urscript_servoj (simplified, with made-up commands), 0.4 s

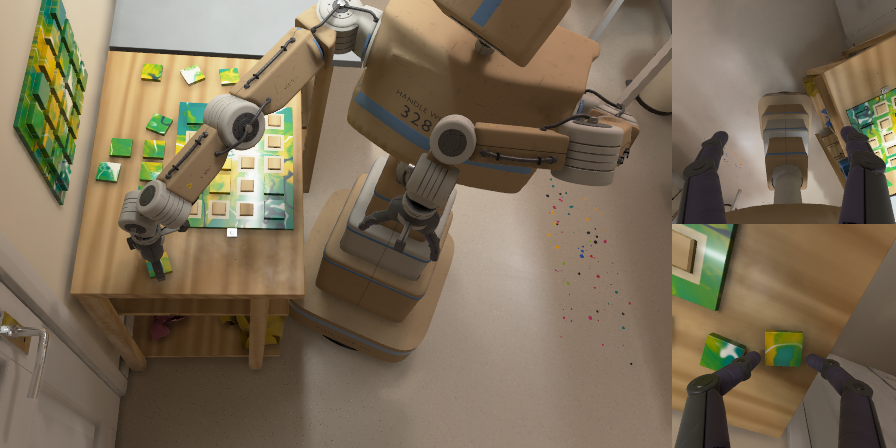R joints 84 22 -143 21 -55 47 63, 501 -473 39, 0 0 -100, 71 70 0, 52, tips 0 -35 146, 0 34 147. L joints 131 -12 -107 81 -71 43 -86, 346 -3 296, 0 0 -100, 0 -100 0, 126, tips 0 75 146, 0 -74 147. Torso joints 524. Base. Camera 892 -63 1328, -45 -6 -89, -38 92 14
right: servoj([1.4713, 0.3808, -2.5039, 0.3613, -0.9571, 0.8194, 1.1027])
right: rq_move(149)
right: set_thumb([0.000, -0.035, 0.146])
right: set_index([0.000, 0.034, 0.147])
left: servoj([2.2911, -0.2084, -1.8609, 1.4051, -1.2415, 0.7482, -1.5041])
left: rq_move(0)
left: set_thumb([0.000, 0.075, 0.146])
left: set_index([0.000, -0.074, 0.147])
set_torso([0.524])
set_base([0.000, 0.000, 0.0000])

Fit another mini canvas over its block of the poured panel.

right: servoj([1.4765, 0.3934, -2.4548, 0.3749, -0.9959, 0.7760, 1.0658])
right: rq_move(148)
right: set_index([0.000, 0.033, 0.147])
set_base([0.000, 0.000, -0.0002])
